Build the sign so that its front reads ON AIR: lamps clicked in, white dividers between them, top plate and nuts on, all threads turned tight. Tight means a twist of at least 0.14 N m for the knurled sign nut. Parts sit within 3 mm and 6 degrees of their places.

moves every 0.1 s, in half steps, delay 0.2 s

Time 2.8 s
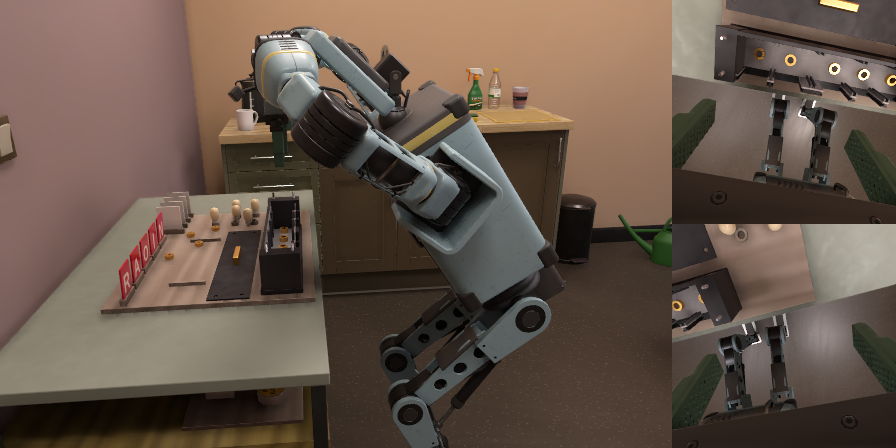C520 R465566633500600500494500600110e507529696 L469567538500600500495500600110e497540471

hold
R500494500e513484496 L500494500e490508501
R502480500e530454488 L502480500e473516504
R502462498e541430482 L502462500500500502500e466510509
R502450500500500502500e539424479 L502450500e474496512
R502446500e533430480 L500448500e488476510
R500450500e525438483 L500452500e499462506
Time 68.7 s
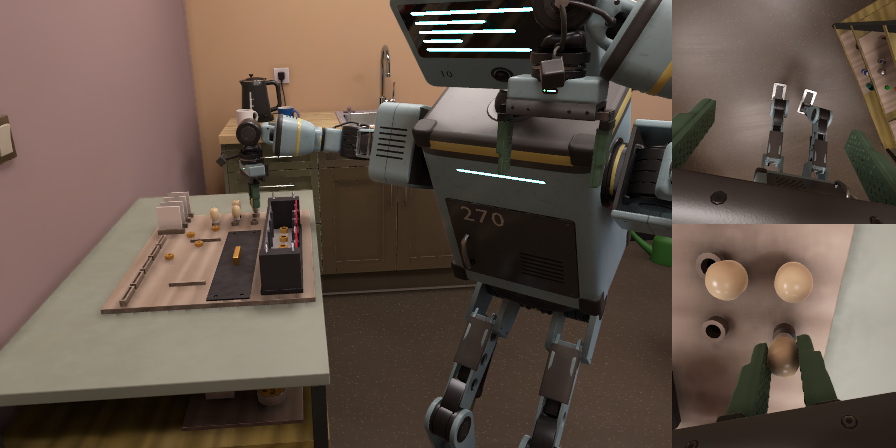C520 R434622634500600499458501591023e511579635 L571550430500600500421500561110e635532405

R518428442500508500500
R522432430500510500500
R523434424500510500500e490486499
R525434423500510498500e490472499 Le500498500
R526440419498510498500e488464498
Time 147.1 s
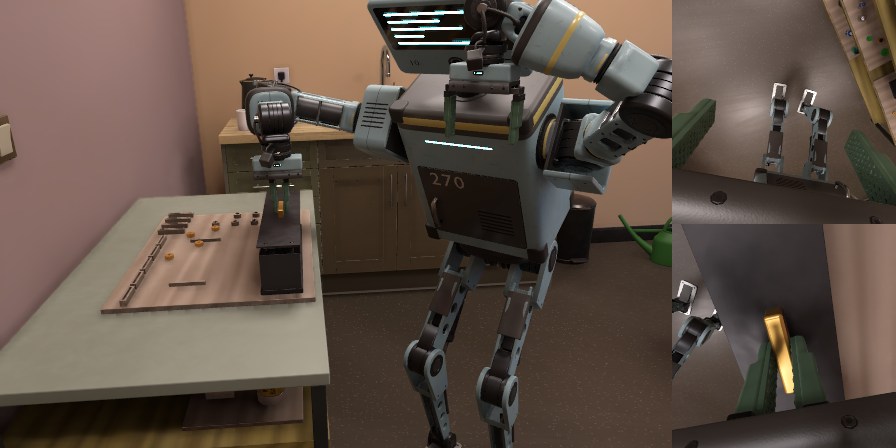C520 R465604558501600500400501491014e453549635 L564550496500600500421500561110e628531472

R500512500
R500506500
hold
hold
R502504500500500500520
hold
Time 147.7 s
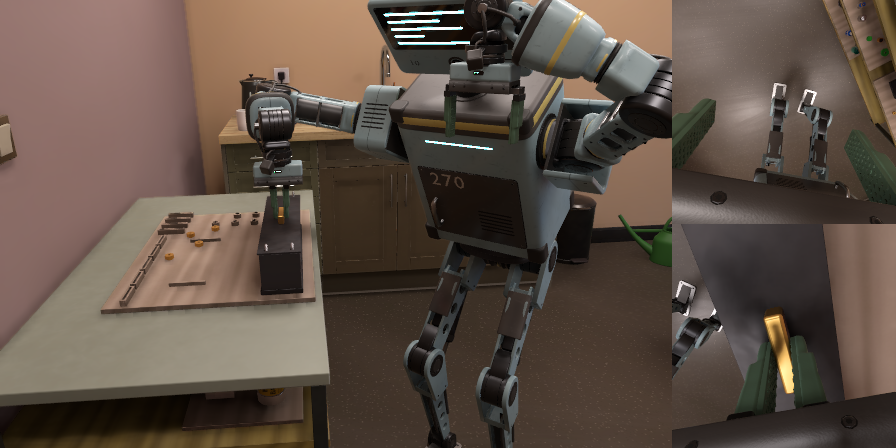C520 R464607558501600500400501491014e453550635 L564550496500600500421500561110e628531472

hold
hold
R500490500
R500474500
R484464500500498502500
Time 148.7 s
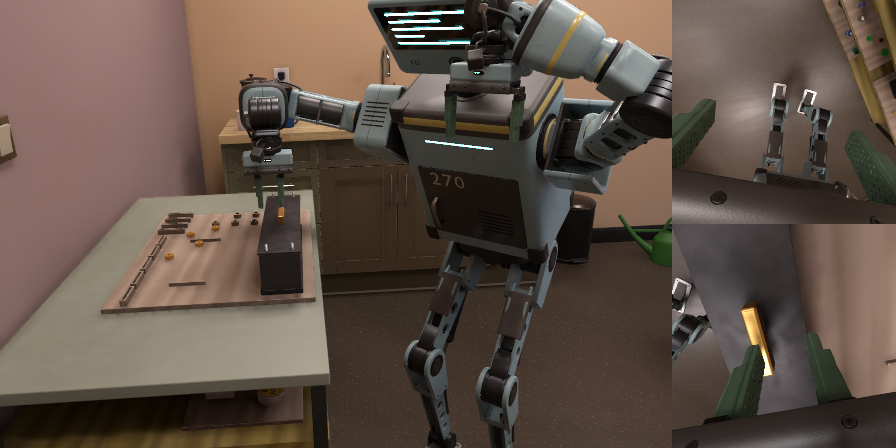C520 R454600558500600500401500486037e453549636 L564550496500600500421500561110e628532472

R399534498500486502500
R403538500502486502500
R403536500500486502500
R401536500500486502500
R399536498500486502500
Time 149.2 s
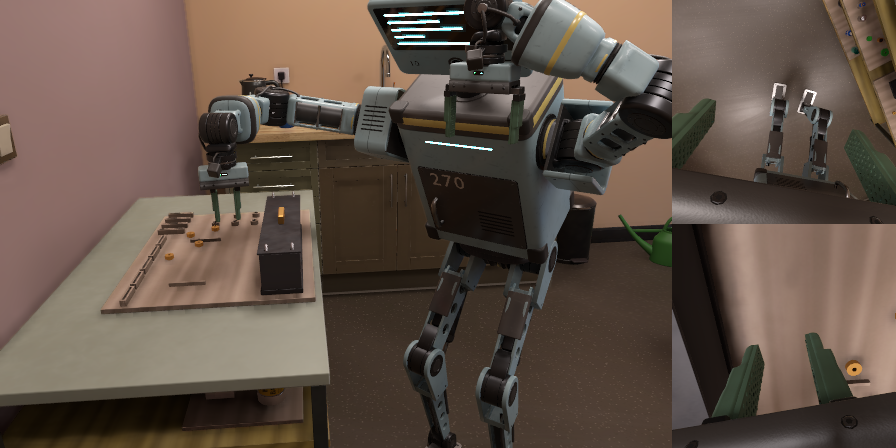C520 R428609557501600500404501473037e452553630 L564550496500600500421500561110e628532472

R401536498500486500500
R409534499500486502500
R421530499500488502500
R434526497500490502500
R458530498
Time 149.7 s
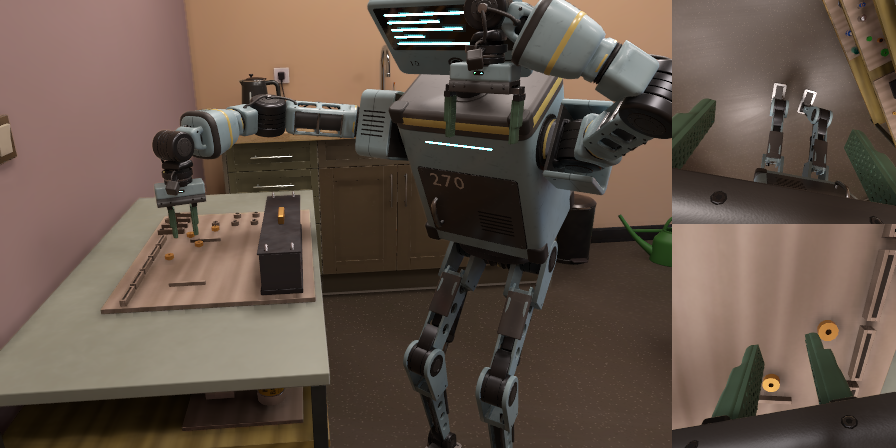C520 R402619557501600499408501461037e451558615 L564550496500600500421500561110e628531472

R482532497
R494520499
hold
hold
hold
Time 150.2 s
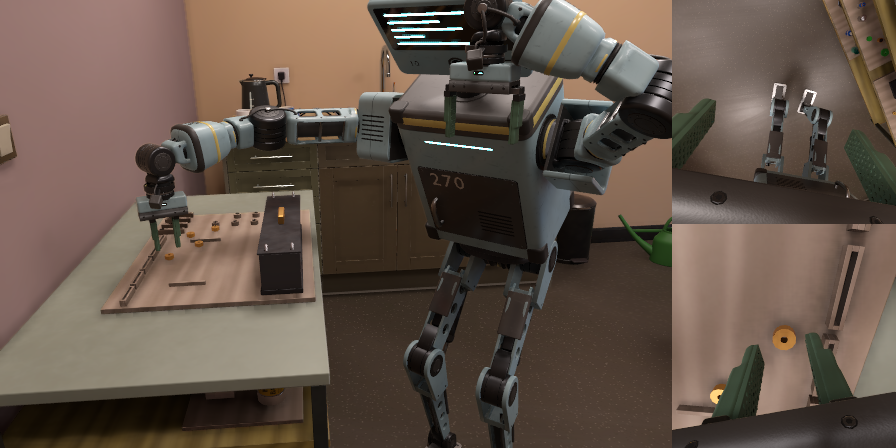C520 R394625557500600499409500458037e452562608 L564550496500600500421500561110e628531472

R500508500500484500500
R500514500500470500500
R500520500500468500500
R500522500500472500500
R500522500500482500500
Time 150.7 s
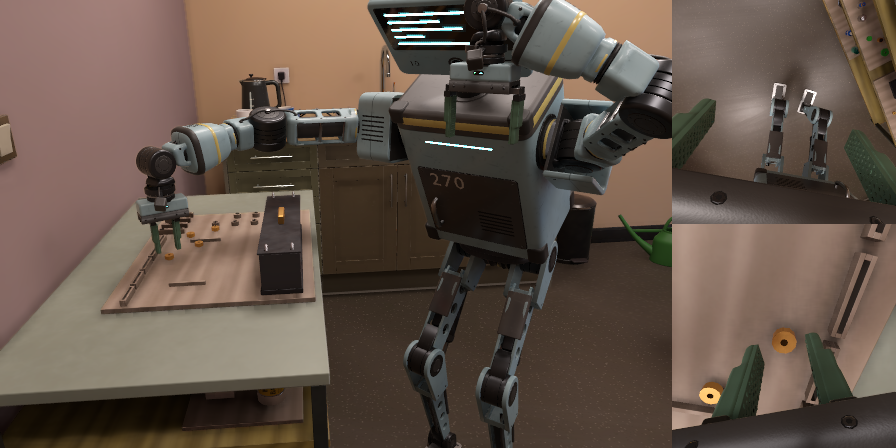C520 R394628557500600499418500443037e452564608 L564550496500600500421500561110e628532472

R500520500500494500463
hold
R500504500
hold
R500498500
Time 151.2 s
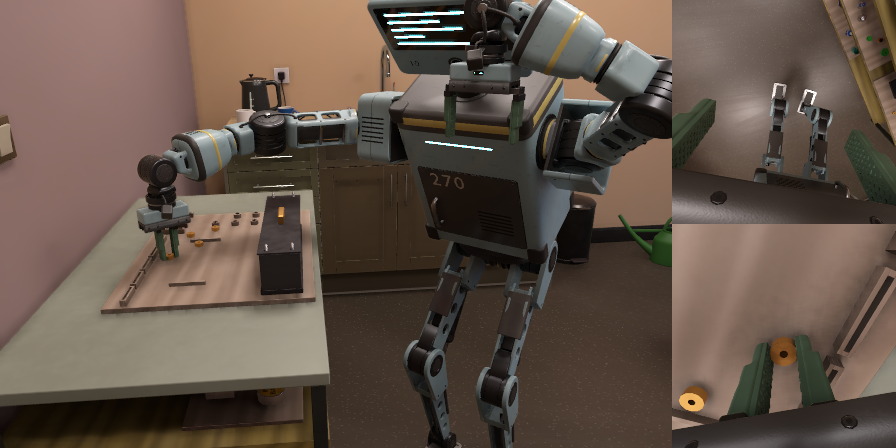C520 R394632557500600499422500437020e452566607 L564550496500600500421500561110e628532472

R502484498500498500500
R508466497500492500500
R530454490500472500500
R555452482500448500500e492474541
R575456472500428498500
R583460469500420498500
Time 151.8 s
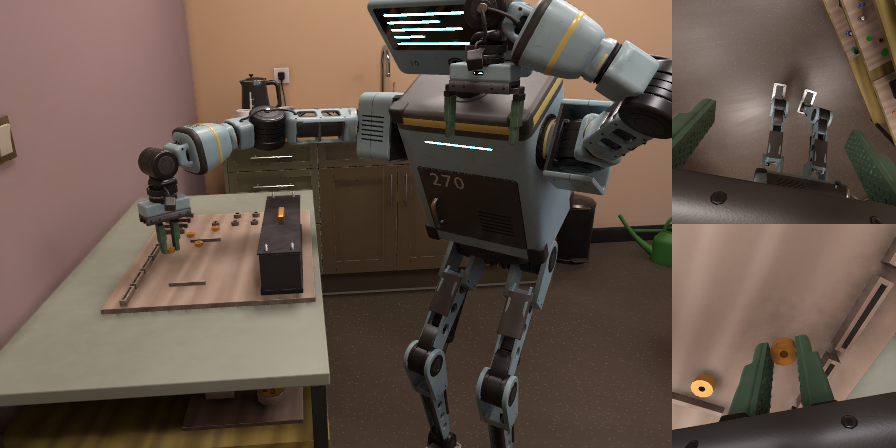C520 R399624555500600499433499426020e451560613 L564550496500600500421500561110e628531472

R585464470500418500500
R585462470500416500500
R585462468500416498500
R585464468500416498500
R587464468500416500500e502488498
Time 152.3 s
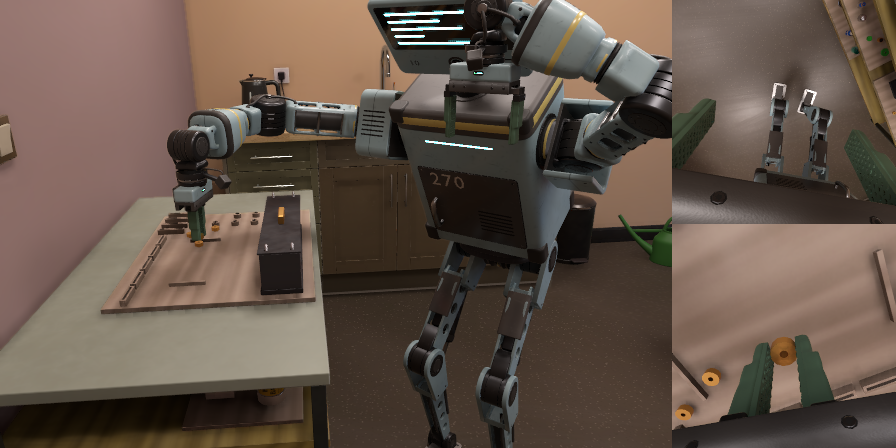C520 R421613547500600499502499400020e451554619 L564550496500600500421500561110e628531472

R585464470500418500500e503490494
R585464470500416498500e504488486
R585462468500416498500e505484477
R583464469500420500500e506484473
R575468472500428500500
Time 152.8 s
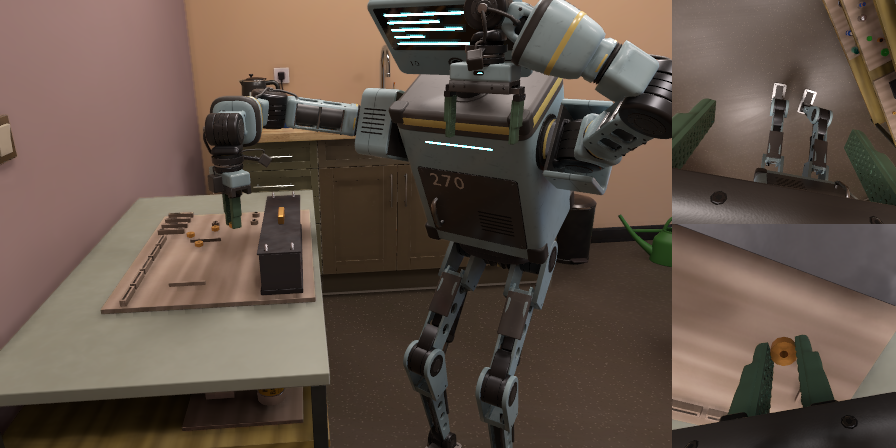C520 R444603539500600499573499432020e452550616 L564550496500600500421500561110e628532472

R557476480500444498500
R538484487502462498500
R517492494502482500500
R505498497
hold
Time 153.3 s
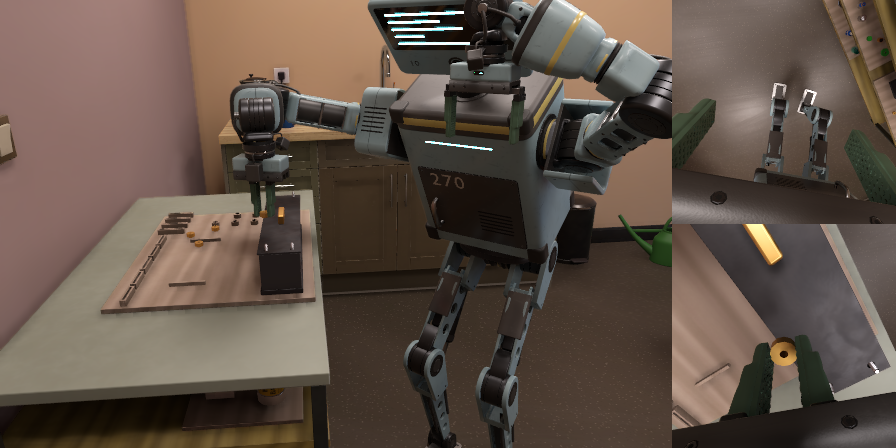C520 R460597534501600501598500478020e454547611 L564550496500600500421500561110e628531472

hold
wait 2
B503502500
B509509500
B518517500
B526524500
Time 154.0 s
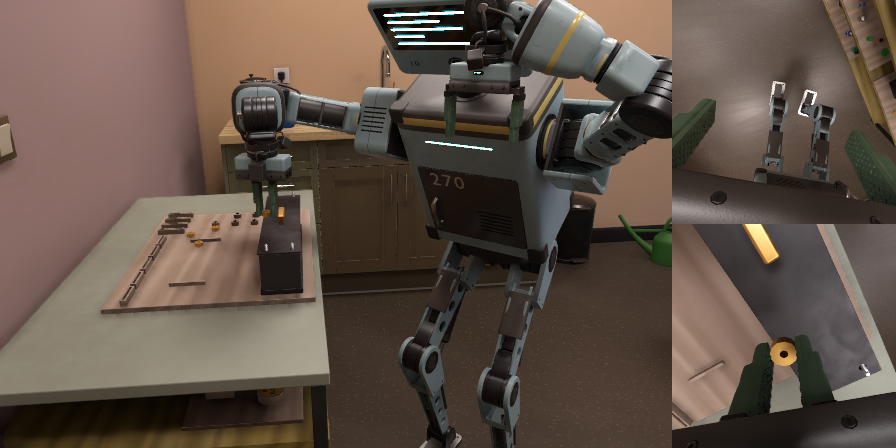C520 R460596533500600500598500479020e454547608 L564550496500600500421500561110e628531469

B529527500
B527525499
B522520499
B513512500
hold
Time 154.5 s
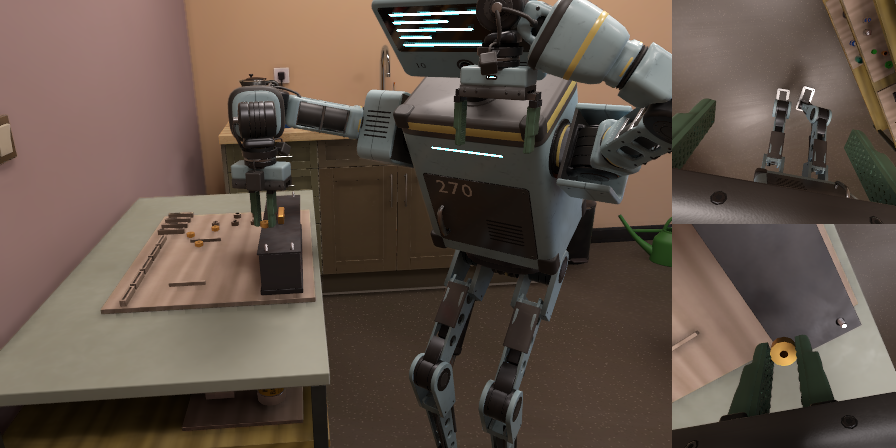C520 R462597513500600501598500478020e456547590 L566550476500600501421500561110e630532451

hold
R499498506498500500500
hold
hold
hold
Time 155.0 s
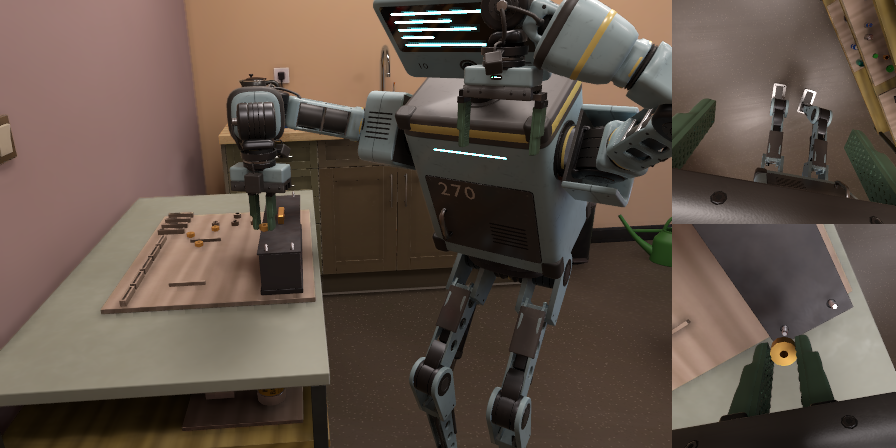C520 R462596512500600500598500478020e456547589 L566550475500600500421500561110e630531449

R502500502
hold
hold
hold
R500518498
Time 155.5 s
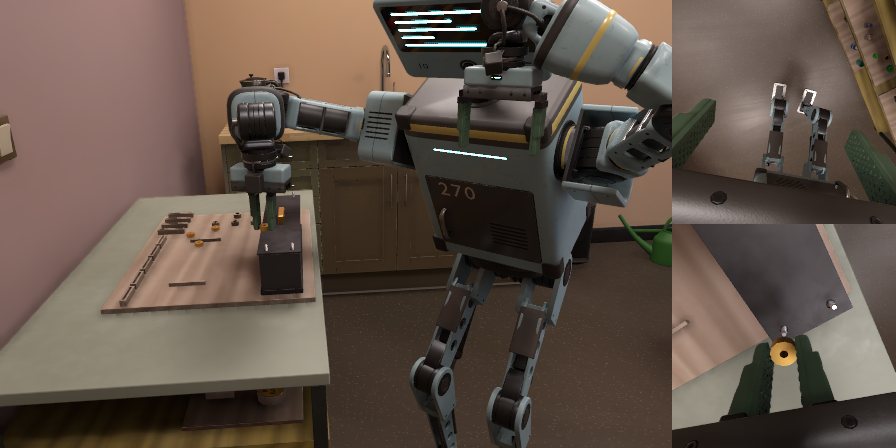C520 R462597512500600500598500478020e456547589 L566550474500600500421500561110e630531449

R500534498
R498534498500498500500
R498524500
R500518500
R500518500
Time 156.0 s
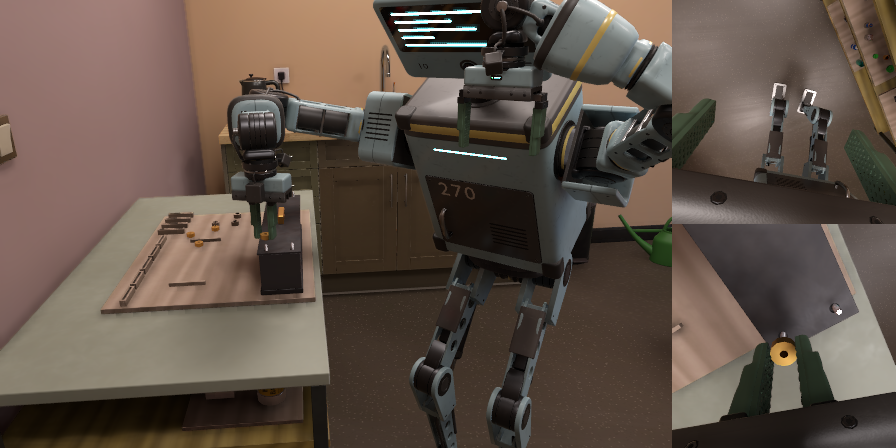C520 R462602511500600500598500479020e455549588 L566550474500600500421500561110e630531449

R500518500
R500516500500508500500
R500508500500544500500
R500504500500584500500e500500500
R500504500500604500500
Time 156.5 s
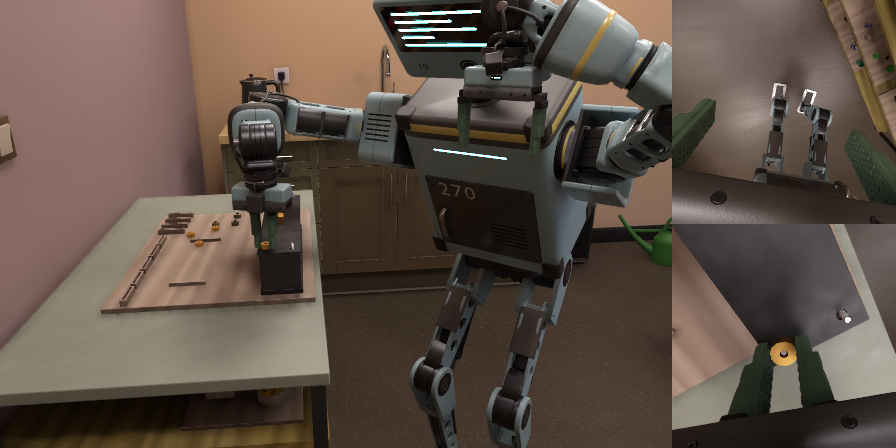C520 R462607511500600500596500473020e455550588 L566550474500600500421500561110e630531449

R500504500500606500500
R500504500500608500500e500498500
R500504500500608500500
R500504498500608500500
R500504498500608500500
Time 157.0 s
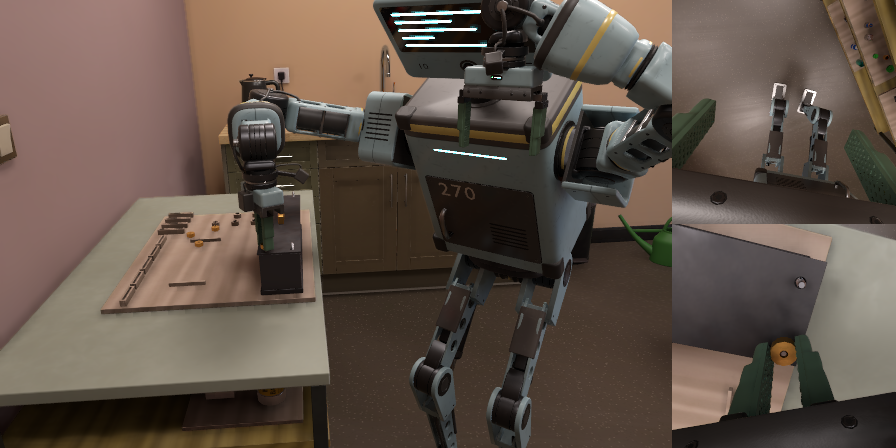C520 R462607511501600500533500406020e455549589 L566550474500600500421500561110e630531449

R500504498500608500500e502492498
R500504498500608500500
R500504498500608500500e502494502
R500504498500608500500
R500504498500610500500
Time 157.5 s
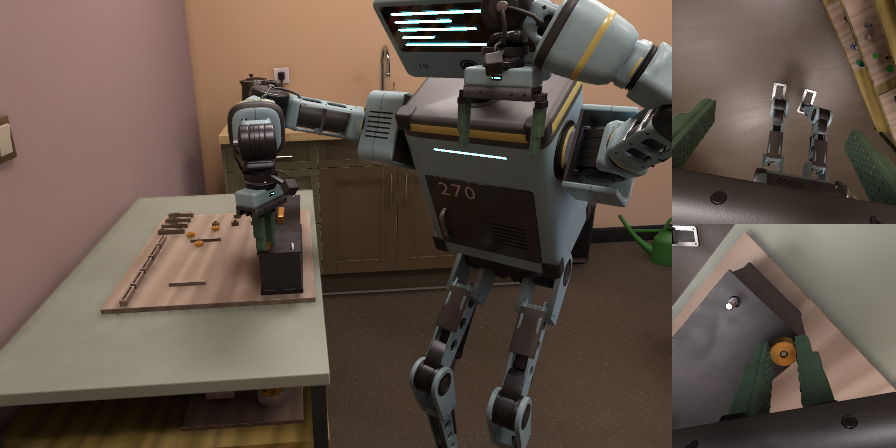C520 R462607511501600500439501421020e456546588 L566550474500600500421500561110e630532449

R500504498500608500500e502492502
R500504498500608500500
R500504498500608500500
R500504498500608500500e502492498
R500504498500608500500
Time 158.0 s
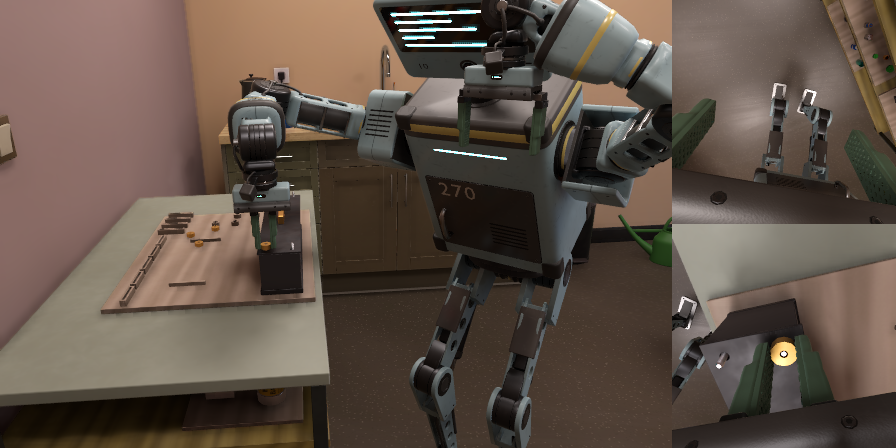C520 R462607511501600500400501509020e457543588 L566550474500600500421500561110e630532449

R500504498500608500500
R500504498500608500500e503494496
R500502498500608500500
R500502498500608500500
R500502498500608500500
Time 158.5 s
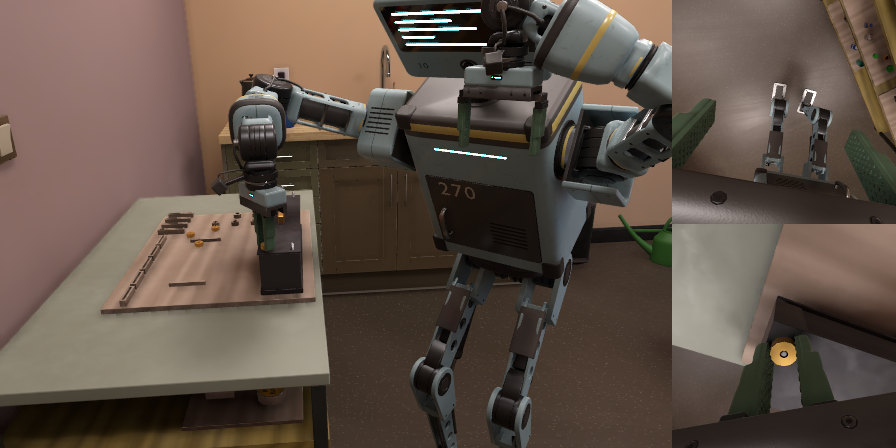C520 R462607511501600500454500589020e458541588 L566550474500600500421500561110e630531449

R500502498500608500500
R500502498500608500500e505490497
R500502500500606500500
R500502500500608500500
R500502500500600500510
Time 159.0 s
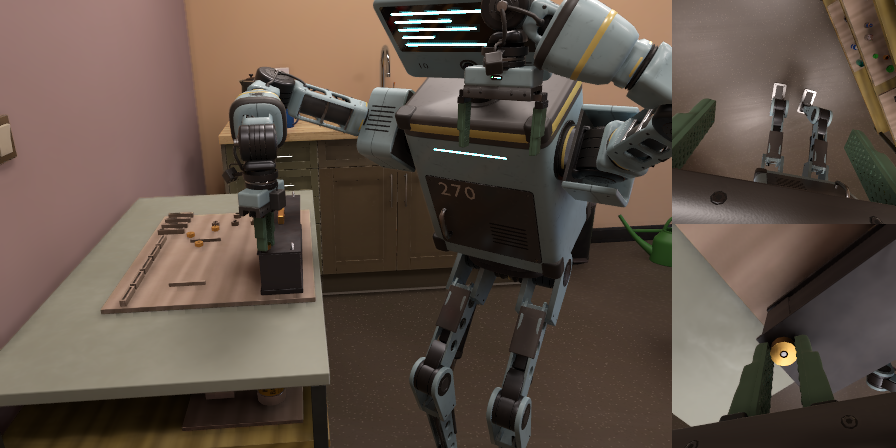C520 R462607511500600500551500586020e459537587 L566550474500600500421500561110e630532449

R500502500500562500507
R500502500500522500500
R500500498500504500500
R500500500500492500500
R500500500500454500500e494514503
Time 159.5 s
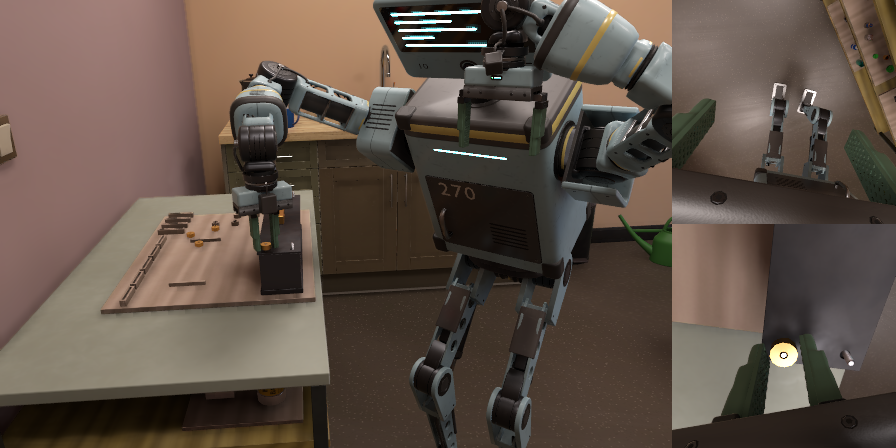C520 R462607511500600500590500544027e461534586 L566550474500600500421500561110e630532449

R500500500500412500500
R498500500500392500500
R500500500500388500500
R500500500500390500500e492520503
R500500500500388500500
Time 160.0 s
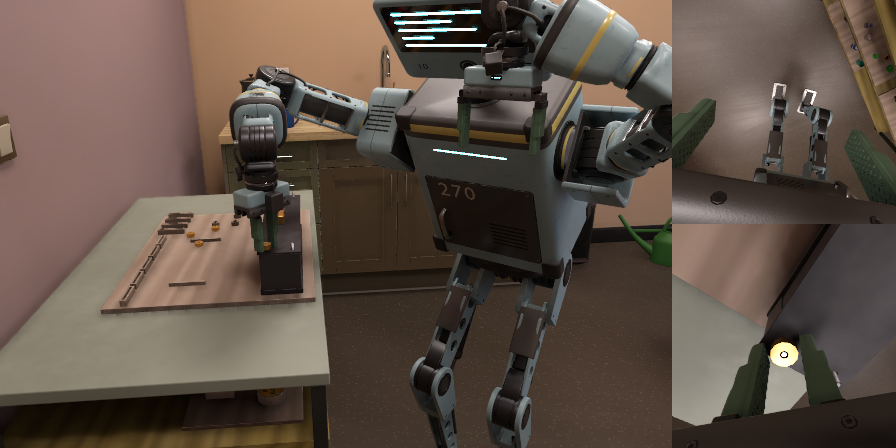C520 R462607511500600500545500589027e459537587 L566550474500600500421500561110e630532449

R500500500500390500500
R500500500500388500500
R500500500500388500500e496514501
R500500500500388500500
R500500500502388500500e496514501
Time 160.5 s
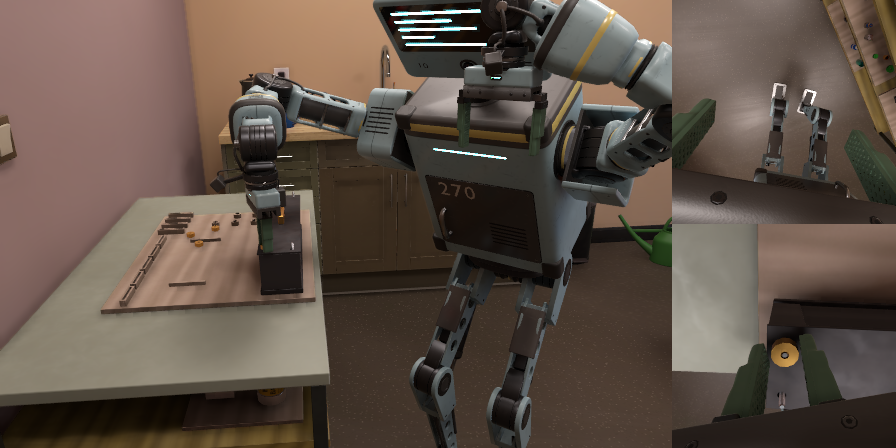C520 R462607511500600500445500583027e458541588 L566550474500600500421500561110e630532449

R500498500500388500500
R500500500500390500500
R500500500500390500500e496514499
R500500500500388500500
R500502500500388500500
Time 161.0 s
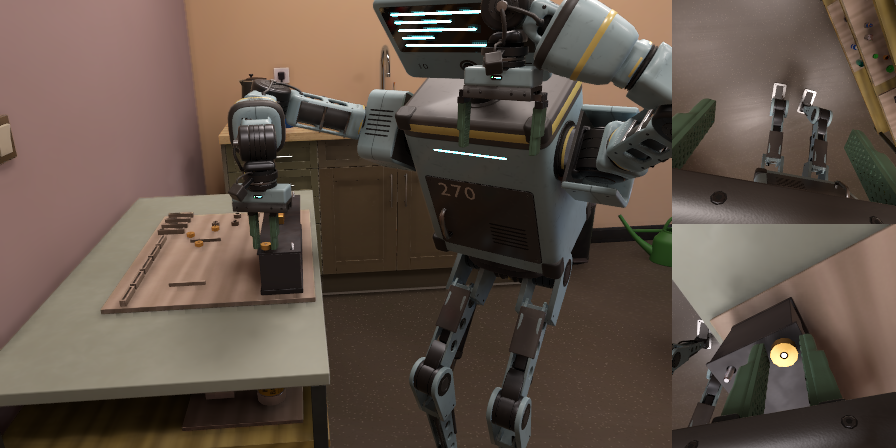C520 R462607511501600500400501494027e456545588 L566550474500600500421500561110e630531449

R500500500500388500500e498510502
R500500500500388500500
R500500500500388500500
R500498500500396500500e498508502
R500500500500436500500
